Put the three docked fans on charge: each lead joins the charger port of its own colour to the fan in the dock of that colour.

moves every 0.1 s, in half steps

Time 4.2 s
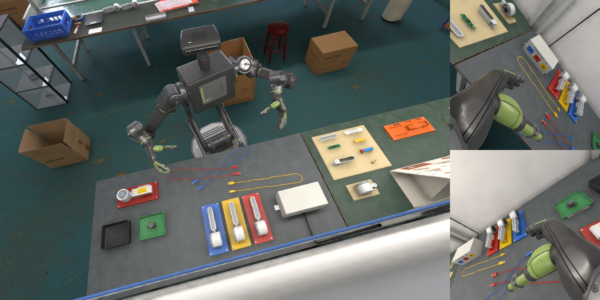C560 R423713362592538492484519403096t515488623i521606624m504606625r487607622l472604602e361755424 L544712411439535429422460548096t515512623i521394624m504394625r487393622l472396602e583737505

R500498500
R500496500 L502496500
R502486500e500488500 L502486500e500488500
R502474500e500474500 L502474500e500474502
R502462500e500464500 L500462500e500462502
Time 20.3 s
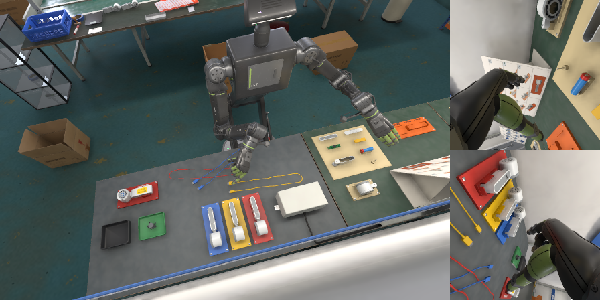C560 R492723348427568489515500401067t515490624i515601625m506544575r490540566l479539559e480735415 L675719390573568512485500599096t515512623i521394624m504394625r487393622l472396602e644714477

R507564498501500496500t500514501i500486501
R507576498t500512500i500487500
R505580497499498496500t500513500i500487500
R504578499499498496500t500512500i500489500
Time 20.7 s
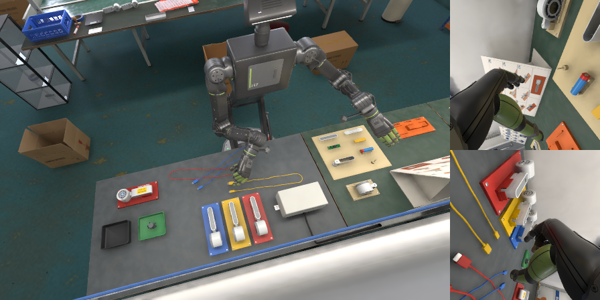C560 R494739347429569489516500401039t515508624i515580625m506544575r490540566l479539559e478738423 L675719390573568512485500599096t515512623i521394624m504394625r487393622l472396602e644714477

R502564499501500496500t500512500i500488500
R502546500501500496500t500510500i500495500
R500524500t500509500i500494500
Rt500502499i500494499r500501500
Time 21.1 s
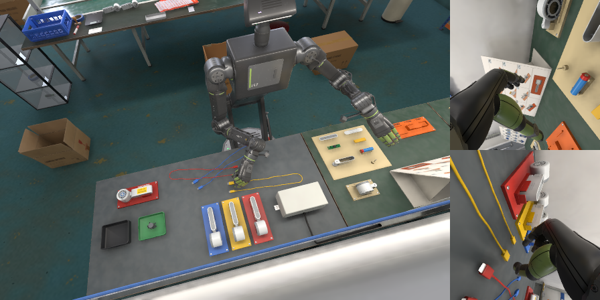C560 R495749347430571489516500401023t515520624i515571625m506544574r490540566l479539559e477739427 L675719390573568512485500599096t515512623i521394624m504394625r487393622l472396602e644714477

Rt501516496i502478494m500500497r500501498l500500498
Rt500504499i500496499m500500499r500501500l500499500
R498500501t501517496i502487496m500500498r500500498l500500499
R492512506500502500500t500495502i499511503m500500502r500500501l500500501e489500503
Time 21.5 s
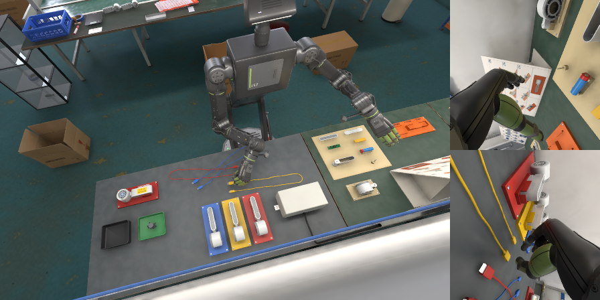C560 R495750347430571489516500401004t516532622i516558623m506544573r490541565l479539559e477739427 L675719390573568512485500599096t515512623i521394624m504394625r487393622l472396602e644714477

R485524511500504500500e474500504
R485530509t499491503e467498498
R490530506500502500500e476498498
R495524503e486498499
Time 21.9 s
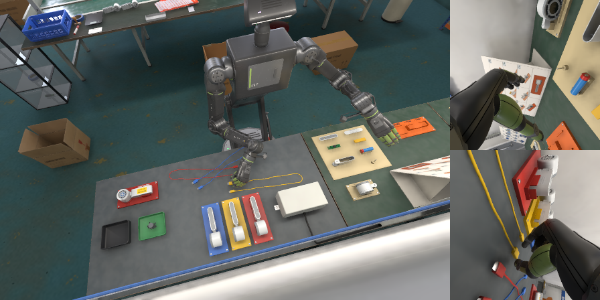C560 R493756348430571491514500401015t515525625i516567625m506544575r490541566l478539559e471739428 L675719390573568512485500599096t515512623i521394624m504394625r487393622l472396602e644714477

R498518501e488498497
R498508501e493500496
hold
R498500501
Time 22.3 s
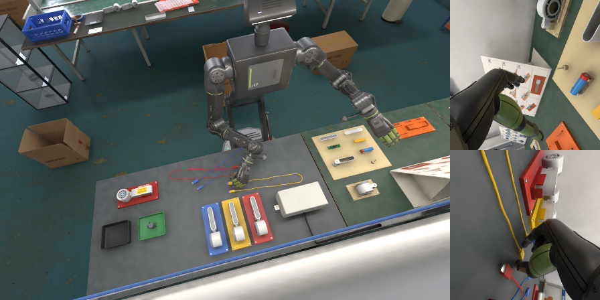C560 R493758348430571491513500401015t514526625i515568625m506544575r490541566l478539559e469739427 L675719391573568512485500599096t515512623i521394624m504394625r487393622l472396602e644714477

Rt501500499i499501500
Rt501507499i500496500
hold
R498498501t501505500i500495500
Rt500503501i500494500
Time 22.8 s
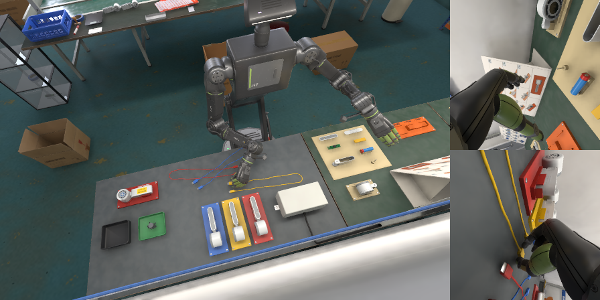C560 R493758348430571491513500401008t515531624i515565626m506544574r490541566l478539559e470739427 L675719390573568512485500599096t515512623i521394624m504394625r487393622l472396602e644714477

Ri500494500
Rt501504500i501494500
Rt501506500i501493500
Rt501504499i501495499m500500499
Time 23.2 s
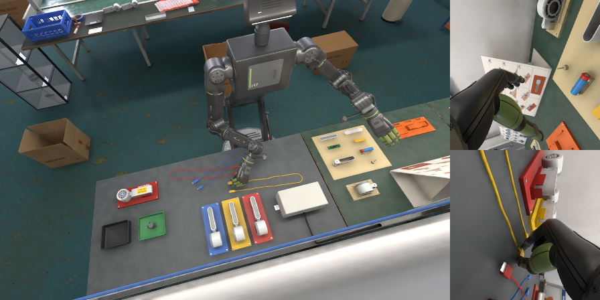C560 R493758348430571491513500401004t515533625i515561627m506544574r490541566l478539559e470739427 L675719390573568512485500599096t515512623i521394624m504394625r487393622l472396602e644714477

Ri501495498m500500498r500500498l500500499
Rm500500497r500500497l500501498
hold
R498502501
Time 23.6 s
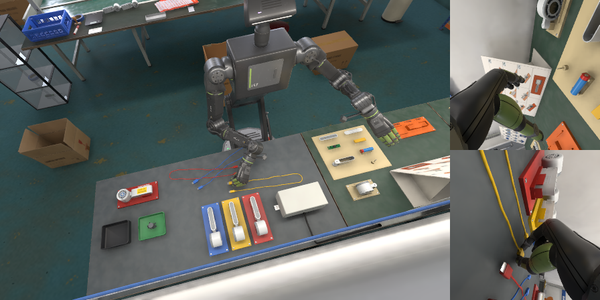C560 R493758348430571491513500401004t515533625i516560626m506544572r490541563l478540557e470739427 L675719390573568512485500599096t515512623i521394624m504394625r487393622l472396602e644714477

R498506501
R498510501
R498514501
hold
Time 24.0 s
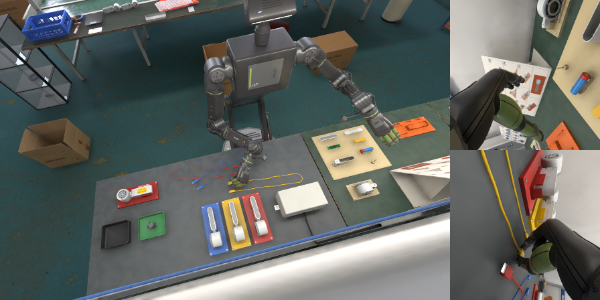C560 R493758348430570490513499401004t514532625i516560626m506544572r490541563l478540557e470739427 L675719391573568512485500599096t515512623i521394624m504394625r487393622l472396602e644714477

hold
hold
Rt502509497i501493498m500500499r500500499l501500499
Rt503515495i502487496m500500497r500501498l501500498
R498508501t503519494i503483494r500500497
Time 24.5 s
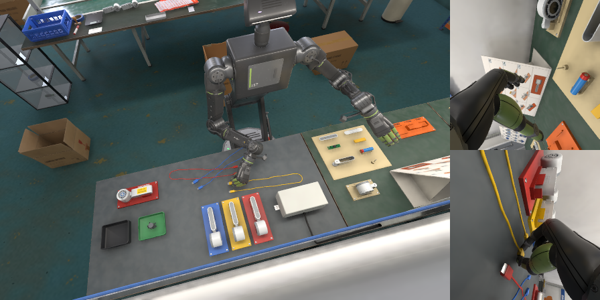C560 R493758348430570490513499401003t514534624i516560626m506544570r490541562l479540556e470739427 L675719391573568511485500599096t515512623i521394624m504394625r487393622l472396602e644714477

R498500501m500500497r500500497l500500498
R498494501i503482493m500500497r500500497l500500498
R498486501m500500497l500501498
R498474501t502512496i502487495m500500497r499501497l500501498
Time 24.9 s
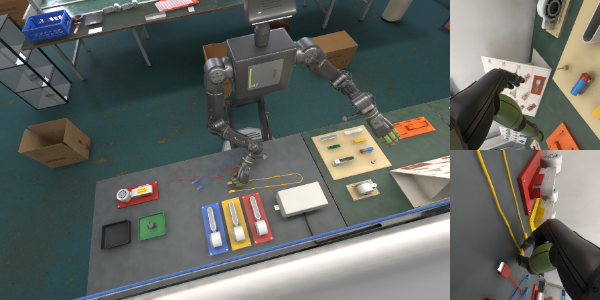C560 R493757348430571491513500401002t514534624i516559626m506544566r490541559l479541553e470739427 L675719390573568512485499599096t515512623i521394624m504394625r487393622l472396602e644714477

R500468502t502508498i501492498m500500497l500501498
R500464502
R498466501m500501499r500501499
R498478501
